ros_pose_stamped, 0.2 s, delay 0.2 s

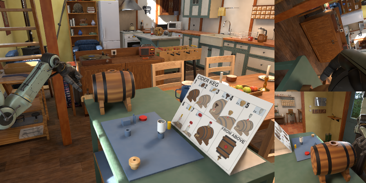R 504 294 154, 58 -10 -81, 20 98 1, 48, tips 19 10 149, 19 102 150, 8 52 89, -13 48 79. Camera 316 -917 569, 40 84 -36, 90 -43 -1
pose: {position: {x: 0.5037, y: 0.2941, z: 0.1538}, orientation: {x: 0.096, y: 0.946, z: -0.024, w: 0.308}}
gripper: {position: 0.0483}
thumb: {thumb_x: 0.0194, thumb_y: 0.0100, thumb_z: 0.1485}
index: {index_x: 0.0194, index_y: 0.1024, index_z: 0.1499}
middle: {middle_x: 0.0083, middle_y: 0.0522, middle_z: 0.0894}
ring: {ring_x: -0.0133, ring_y: 0.0485, ring_z: 0.0794}

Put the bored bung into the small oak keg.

pose: {position: {x: 0.4992, y: 0.2947, z: 0.1564}, orientation: {x: 0.095, y: 0.947, z: -0.024, w: 0.306}}
gripper: {position: 0.0494}
thumb: {thumb_x: 0.0195, thumb_y: 0.0094, thumb_z: 0.1485}
index: {index_x: 0.0194, index_y: 0.1028, index_z: 0.1499}
middle: {middle_x: 0.0083, middle_y: 0.0523, middle_z: 0.0896}
ring: {ring_x: -0.0133, ring_y: 0.0480, ring_z: 0.0792}
